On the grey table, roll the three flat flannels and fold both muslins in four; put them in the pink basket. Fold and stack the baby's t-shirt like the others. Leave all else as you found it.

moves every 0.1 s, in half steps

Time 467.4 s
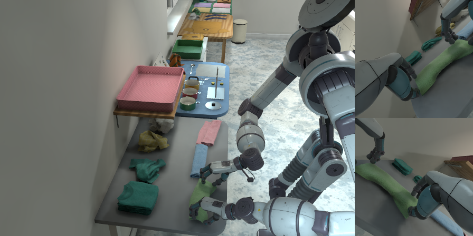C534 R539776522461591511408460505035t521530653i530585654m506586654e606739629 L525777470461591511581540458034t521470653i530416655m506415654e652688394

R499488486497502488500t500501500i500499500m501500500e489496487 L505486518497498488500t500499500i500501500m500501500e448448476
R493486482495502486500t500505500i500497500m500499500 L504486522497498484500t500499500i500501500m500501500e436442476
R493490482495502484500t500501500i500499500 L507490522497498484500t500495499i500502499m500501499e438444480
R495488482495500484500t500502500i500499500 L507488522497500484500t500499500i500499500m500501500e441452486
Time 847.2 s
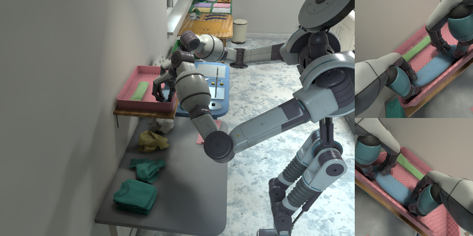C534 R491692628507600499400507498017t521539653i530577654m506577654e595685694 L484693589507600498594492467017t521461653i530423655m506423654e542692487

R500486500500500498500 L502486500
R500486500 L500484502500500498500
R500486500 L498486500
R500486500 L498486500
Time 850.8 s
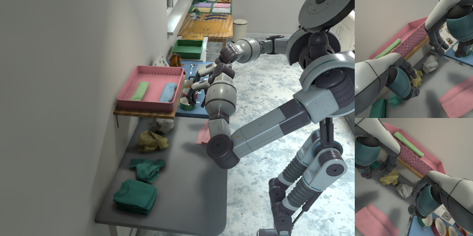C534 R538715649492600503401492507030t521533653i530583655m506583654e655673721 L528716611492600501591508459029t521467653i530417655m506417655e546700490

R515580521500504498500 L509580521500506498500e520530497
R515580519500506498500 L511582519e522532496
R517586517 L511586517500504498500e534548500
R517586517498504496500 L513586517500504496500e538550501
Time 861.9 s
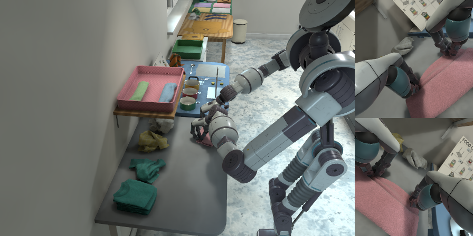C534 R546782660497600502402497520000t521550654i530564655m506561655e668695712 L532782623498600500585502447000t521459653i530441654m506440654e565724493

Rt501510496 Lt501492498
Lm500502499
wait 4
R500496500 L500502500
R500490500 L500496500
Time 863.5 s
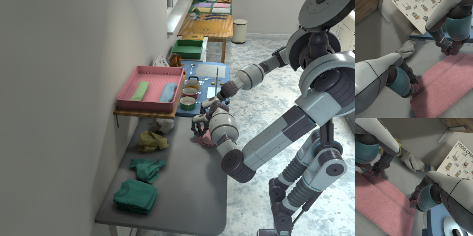C534 R547773660497600502402497520000t520548654i530562655m505564655e669690714 L532774623497600501585503447000t521456652i530442653m506442653e564722492

R506470498i500503500 L508472497500500500500i499501499m500497500e490492497
R506470500 L506470498i499500499e492492499
R508470497500500500500 L506470498e494492498
R506472498 L504470498t501500500i500496500m500497501e494492500
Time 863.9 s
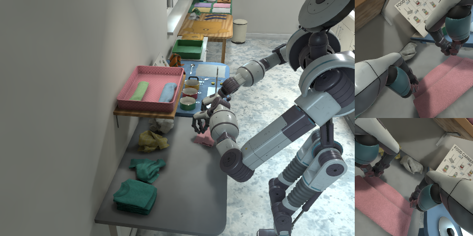C534 R548767659497600502402497520000t520548654i530562655m505564655e669686716 L534768623497600501585503447000t521456652i529442653m506439653e562720492

R506484498 L504484498e496496500
R502494498 L502494500t501500500i501495501
Li501495501
Ri501503500 Li501495501
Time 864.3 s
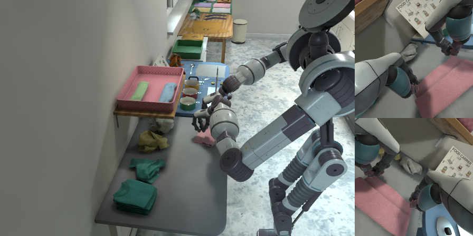C534 R549765659497600502402497520000t520548654i530562655m505564655e669684717 L534766622497600501585503447000t521458652i530442653m506437654e562720492

Rt500502499i501503500 Li500496501
Ri501503500 Lt501498500
Ri500504500
Rt501503499i500503500
Rt501504499i500503500
Ri500503500
Ri500503500
Ri500503500
hold
hold
Ri501503500
Ri501503500
hold
hold
Rt500503499
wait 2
Ri500503500
Ri500503500
Rt501504499i500503500
Ri500503500m500499500
hold
Rt501503499
Ri501506502 Li501493502
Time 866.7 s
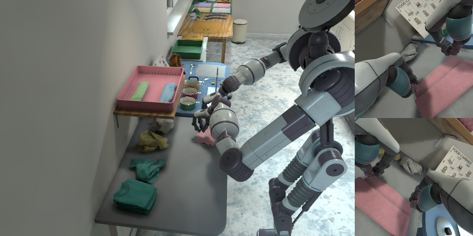C534 R549765659497600502402497520000t520548654i530562655m505563655e669684717 L534766622497600501585503447000t521457653i529442653m506437654e562720492

R500504500t500499499i501507501m500504500 L500504500t501501500i500493501m500496501
R500508500498500498500t500491500i501514501m500512500 L500506500500500498500t501505500i500484502m500488501
R500510500498500496500t500484500i500513499m500517500 L502510500498500496500t500509501i500480502m500482501
R500508500498500494500t501485500i500516499m500514500 L502508500498500494500t500509500i500481499m500485500
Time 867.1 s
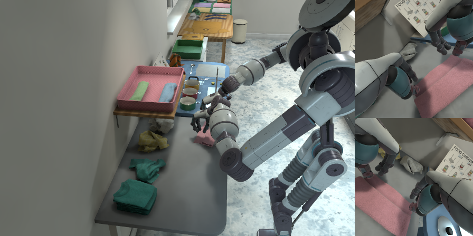C534 R549766659499600501402499520019t520537653i531575655m505578655e669685717 L534767622499600500585501447020t521464653i529425655m506422655e562720492

R502510500t501491500i499511499m500509500 L500508500498500494500t500505500
R502510500498500496500 L500508500
R502510500498500496500t500499500 L500508500498500496500
R500510500498500494500 L502510500498500494500
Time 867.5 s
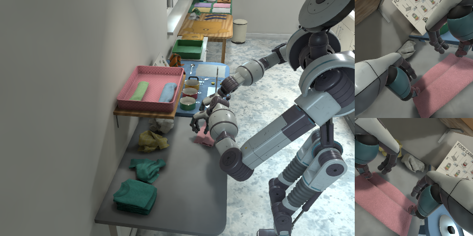C534 R549768659502600499402502520032t521532653i530584655m505584655e668686716 L535769622502600498585497447029t521467653i529417654m506417654e562720493

R500510500500500494500t500501500i500499500 L500508500
R500510500500500496500 L500510500500500496500
R500514500498500496500 L500512500500500494500
R500518500498500494500 L500518500498500494500
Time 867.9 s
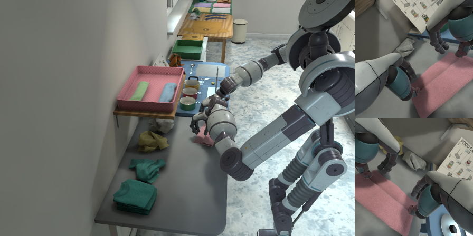C534 R549771659506600498402506520030t521532653i530583655m505584655e667687716 L535771622506600497585494447029t521467653i529417654m506417654e562721493

R498522500498500494500 L500522500498500494500
R498522500498500494500 L498522500498500494500
R498520500498500494500 L498520500498500494500e498498504
R498520502 L498520500498500496500e498498506
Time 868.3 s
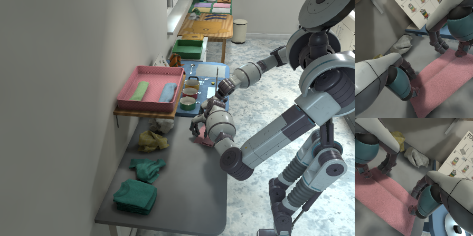C534 R549775659510599497403510520030t521532653i530583655m505584655e666690715 L535776622510599495584489448029t521467653i529417654m506417654e563721494

R500520502498500496500 L498520500e500502504
R500518500 L500518500500500498500
R500514500500500500500 L500514500
R500514500e498502498 L500512500
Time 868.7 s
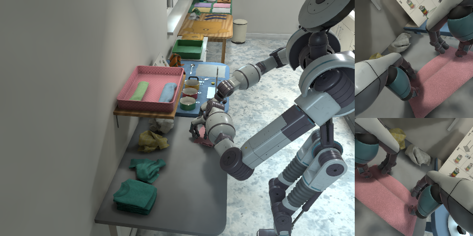C534 R549779659511599496403512520030t521532653i530583655m505584655e665691714 L535779622511599495584488448029t521467653i529417654m506417654e563722495

R500516500 L500514500
R500514500 L500516500
R502512498 L500512500
R500504500
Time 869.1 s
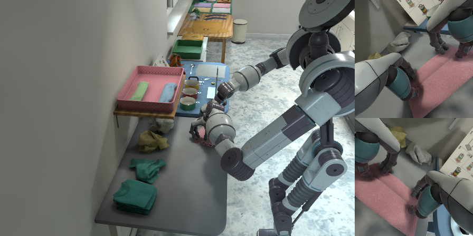C534 R549781659511599496403511520030t521532653i530583655m505584655e665692713 L535781622511599495584488448030t521467653i529417654m506417654e564722495

hold
Li501499501
Rt501499500i500501500m500501500 Lt500501501i501498501m500498501
Rt501495500i500505500m500504500 Lt500505501i501494501m500494501
R500500500500500502500t501490500i500508500m500508500 L502504498500500502500t500510500i500489500m500489500
Rt500487500i500510500m500510500 L502504498500500504500t500514500i500484500m501485500
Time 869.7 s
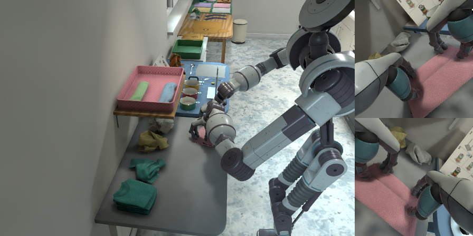C534 R549781659510599496403511520044t522526653i530589655m505590655e665692713 L535781622510599496584489448042t521474653i530411655m506410654e564722495

R502500500502500504500t500489500i500511500m500511500 Lt500517499i500482499m501482500
Rt500490500i500511500m500511500 L500504498500500502500t500518499i500480499m501481500
Lt500515499i500484499m500485500
R498500500500500502500 L500506498500500502500i500490499m500490499
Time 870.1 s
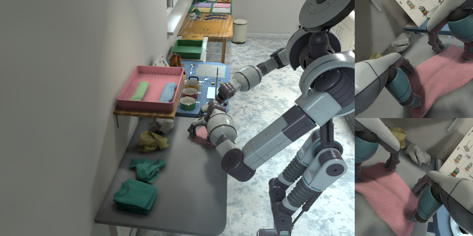C534 R550781659509600497402509520067t522514653i530602655m505602655e666692713 L535781622508600496585491448082t521493653i530390654m507391654e564723494

R500500500 Li500494500m499492500
R500500500500500502500 Lt500492501i500505501m499501501
R500500500 L502504498500500500500t500487501i500510501m499505501
R500502500500500502500 Lt501486501i500510501m500506501
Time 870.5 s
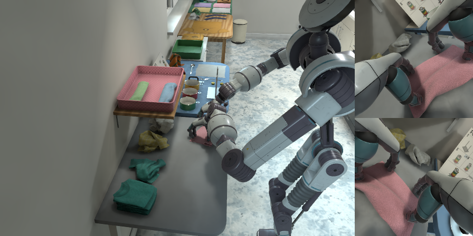C534 R549781659507600497402508520068t522514653i530602655m505602655e667692713 L535781622507600497585493447072t521486653i530395654m506392654e565723494

L502506498500500500500
R502500500502500502500 Lt500494499i500504500m500504500
L502504500500500500500t500495499i500504500m500504500
Lt500497500m500504500
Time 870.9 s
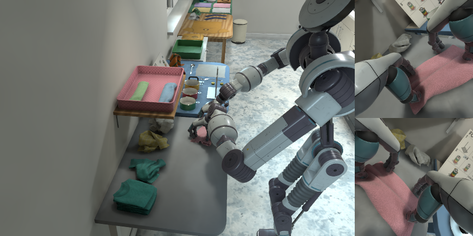C534 R550781659506600498402506520068t522514653i530602655m505602655e667692713 L535781622506600497585493447060t522479653i530400655m506397654e565723493

R498498502 L502502500i500503500m500504500
R500492500t499500500 L502498500
R500486500 L500490500m500502500
R500482500 L500482500i500501500m500502500
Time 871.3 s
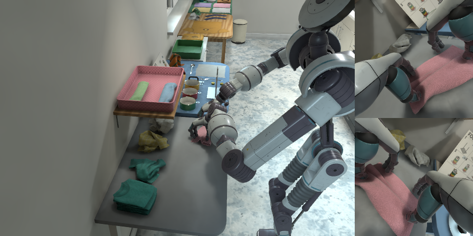C534 R550779659506600498402506520068t521514653i530602655m505602655e667692714 L535780622506600497585493447057t522478653i530402655m506400654e565723493

R500478500 L500478500
R500476500 L502476500t500506500i500498500m500500501
R500476500 L500476500t500508500i500495500m500497500e490490499
R500484500 L500484500e490492501
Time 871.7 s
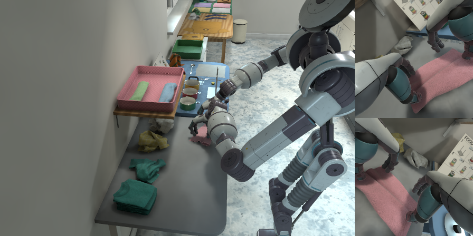C534 R550774659506600498402506520068t521514653i530602655m505602655e667689715 L535775622506600497585493447064t522484653i530399655m506399654e563722493

Lt500504500
L500500500m500499500
hold
hold
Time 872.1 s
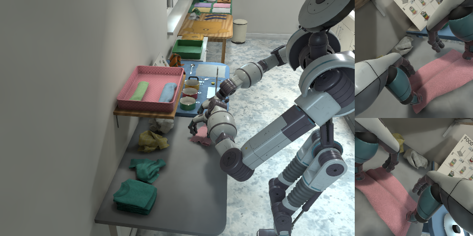C534 R550774659506600498402506520068t521514653i530602655m505602655e667689715 L535775622507600497585493447068t521486653i530398655m506398654e563721493

hold
Rt500503500i500497500m500497500 L498502502500500502500t500497500i500503500m500503500
R500502500500500498500t500507500i500494500m500494500 L494502502t500493500i500506500m500506500
Rt500510500i500491500m500491500 L492502505500500502500t500490500i500509500m500509500
R500502500498500498500t500511500i500490500m500489500 L492502503t500489500i500510500m500510500
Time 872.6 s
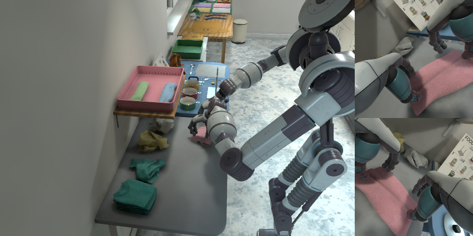C534 R550774659507600498402507520052t521522653i530594655m505595655e667689715 L534775622505600497585494447052t522478654i530406655m506406654e563721494

R500502500t500510500i500489500m500489500 L492504503502500502500t500499500i500502500m500501500
R500502500t500509500i500494500 L492504503t500496499i500504499m500501500
R502502500500500498500t500503500i500494500m500495500 L492502503500500502500t500499500i500503500m500502500
R502502500t500503500i500496500m500496500 L492502505500500504500t500496500m500505500
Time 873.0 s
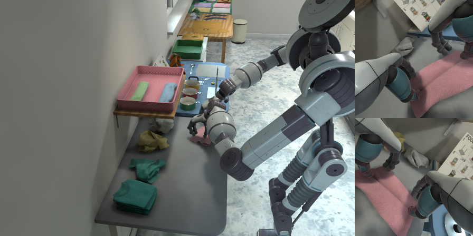C534 R550775659508600497402509520034t521530653i530585655m505585655e667689715 L532775623504600497585495447044t522474653i530411654m506409654e563721494

R500502500500500498500t500499500i500499500m500499500 L492502505t500498500i500501500m500501500
R500504500498500498500t500504499i500497499m500498499 L494504502502500502500t500499500i500501500m500501500
Rt500501500i500499500m500499500 L492502503t500499500i500502500
R500502500500500498500i500499500 L492504503500500502500t500495499i500504499m500502499
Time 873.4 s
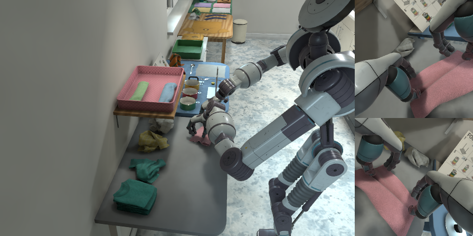C534 R550775659509600496403510520029t521532653i530582655m505583654e666689715 L531776624503600498585497447040t522472653i530413655m506411654e563721494

R500502500500500498500t500503500i500497500m500499500 L492502503500500502500t500499500i500501500m499500500
R500502500500500498500t500501500i500499500 L492502503500500502500i500498500m500501500
R502502500500500498500t500501500i500501500 L492504503502500502500
R502502500500500498500 L492502505502500502500t500501500
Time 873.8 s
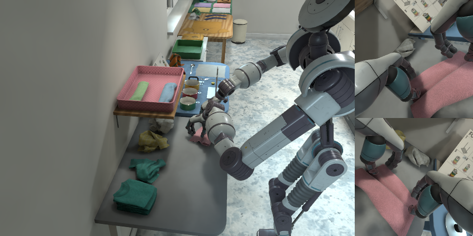C534 R550776658511599496403511520027t521534653i530582655m505582654e666689715 L529777624501600499585498447039t522471653i530412654m506412654e563721495

R500502500498500498500 L492504503
R500502500498500498500m500501500 L492502503500500504500
R500502500 L492502503
R502504500500500498500 L492502503
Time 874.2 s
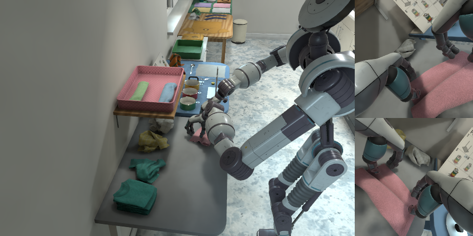C534 R550776659512599496403512520028t521534653i530582655m505583654e665689715 L527777625499600499585500447040t521472653i530412654m506412654e563722495

R500502500500500498500 L492502503502500502500
R500502500 L492504503
R500506500 L494508502
R500510500 L498510502
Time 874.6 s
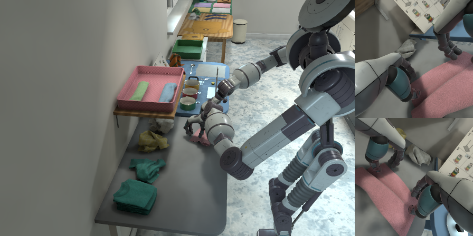C534 R551777658513599495403513520028t521534653i530582655m505583654e665690715 L526778626499600500585501447040t521472653i530412654m506412654e563722496

R500514500 L502514500e500500500
R500514500 L502514500
R502514500 L498514498
R500512498 L500514500
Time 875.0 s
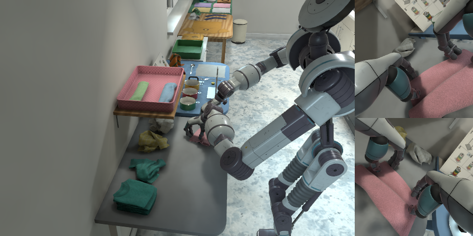C534 R551780659513599495403513520028t521534653i530582655m505583654e665691714 L526781625499600500585501447040t521472653i530412654m506412654e563722496

R500512498 L500512500
R500512500 L500512500
L500510500
R500504500
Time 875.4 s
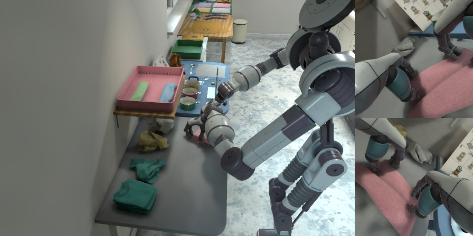C534 R551781658513599495403513520028t521534653i530582655m505583654e665692713 L526782626499600500585501447040t521472653i530412654m506412654e564722496

R500502500
Lm500499501
Rt500498500i500502500m500502500 Lt500499500i500501500m500501500
Rt500493500i500507500m501506500 Lt500496500i500504500m500504500
R498500500500500502500t500488500i500511500m501511500
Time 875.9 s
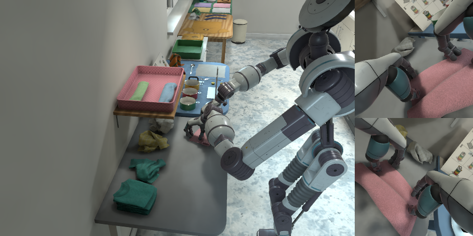C534 R551782658513599495403513520032t521532653i530585654m506585654e665693713 L526782626499600500585501447038t521472653i530413654m506413654e564722496

Rt500485500i500515500m501515500 Li500504500m500504500
R498500502502500504500t500486500i500514500m500514500 Lt501496500i500504500m500504500
Rt500490499i500510499m500510500 Lt501495500i500504500m500504500
R500502500t500499500 Li500504500m500504500
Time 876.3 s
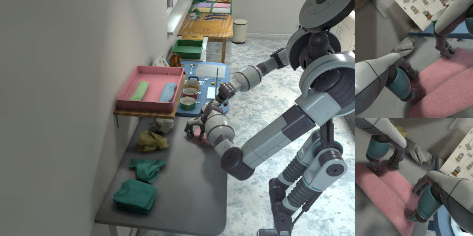C534 R551781658511599497403511520065t521515653i530601654m506601654e666693713 L526782626499600500585501447031t521470653i530418654m506419654e564722496

R498502500500500502500t500505500i500503500m500504500 Lt501500500i500504500m500504500
Rt500510500i500497500m499499500 Li500504500m500504500
R498502500500500502500t501511499i500493500m499496500 Li500504500m500504500
R498502500500500502500t501509499i500493500 Li500504500m500504500
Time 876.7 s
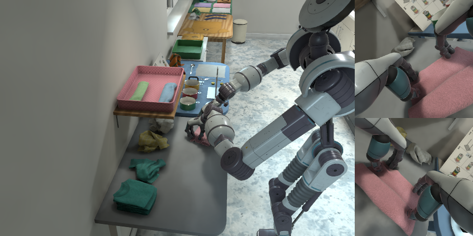C534 R551782658509600497403510520056t521524653i530599654m506601654e667693713 L526782626499600500585501447026t521470653i530423654m506424654e564722496

R500500500m500497500 Li500504500m500504500
R500498500t500504500i500497500m500497500 Li500504500m500504500
R498492502t500502500 Li500504500m500504500
R498486502m500498500 Li500505500m500504500
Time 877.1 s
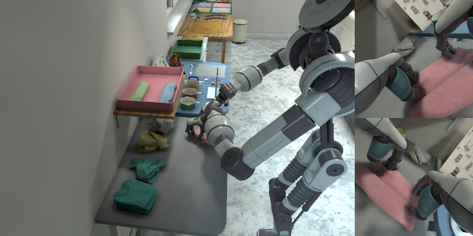C534 R551781658509600497402509520046t522529652i530594654m505597654e667692713 L526782626499600500585501447021t521470653i530428655m506429654e564722496

R498480500t500499501 Li500505500m500504500
R500478498t499491501i500502501m500500501 Li500505500m500504501
R500478500m500500501 Li500505500m500504501
R500482500 Li500505500m500504500
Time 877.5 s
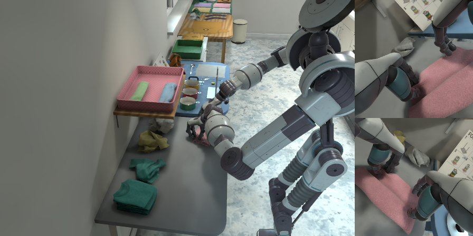C534 R551776658508600497402509520053t521523653i530596655m505597655e667690714 L526782626499600500585501447015t521470653i530434655m506434655e564722496

R498490500t500497500 Li500505499m500505500
Lt500493500i500502499m500501500
R498500502 Lt501489499i500504498m500501499
Lt501487498i500504499m500501499
